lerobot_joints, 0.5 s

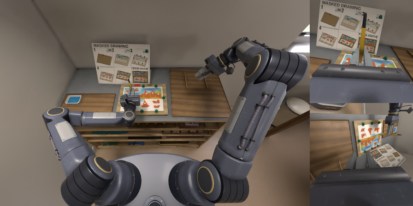R joints 1 41 -26 65 35 86 -28, 559 -246 271, -1 64 -76, -1 76 64, 28. L joints 46 86 52 122 -15 -83 107, 562 149 148, 99 5 -14, 6 -100 5, 11. Torso joints 566. Base. Head 0 56. Camera 45 -1 768, 56 0 -83, 0 -100 0
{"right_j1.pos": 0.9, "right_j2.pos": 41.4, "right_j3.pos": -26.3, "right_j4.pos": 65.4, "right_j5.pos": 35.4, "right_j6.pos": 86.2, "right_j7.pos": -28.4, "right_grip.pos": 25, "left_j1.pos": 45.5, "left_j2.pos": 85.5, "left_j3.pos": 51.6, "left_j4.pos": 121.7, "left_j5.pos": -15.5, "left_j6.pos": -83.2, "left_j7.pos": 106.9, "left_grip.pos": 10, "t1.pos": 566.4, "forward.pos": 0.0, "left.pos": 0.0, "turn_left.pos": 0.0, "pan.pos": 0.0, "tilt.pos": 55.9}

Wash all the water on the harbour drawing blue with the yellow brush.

{"right_j1.pos": 0.8, "right_j2.pos": 41.4, "right_j3.pos": -26.3, "right_j4.pos": 65.4, "right_j5.pos": 35.4, "right_j6.pos": 86.3, "right_j7.pos": -28.3, "right_grip.pos": 25, "left_j1.pos": 57.4, "left_j2.pos": 78.6, "left_j3.pos": 52.7, "left_j4.pos": 120.9, "left_j5.pos": -14.1, "left_j6.pos": -81.8, "left_j7.pos": 110.3, "left_grip.pos": 0, "t1.pos": 565.5, "forward.pos": 0.0, "left.pos": -0.1, "turn_left.pos": 0.0, "pan.pos": 0.1, "tilt.pos": 55.9}
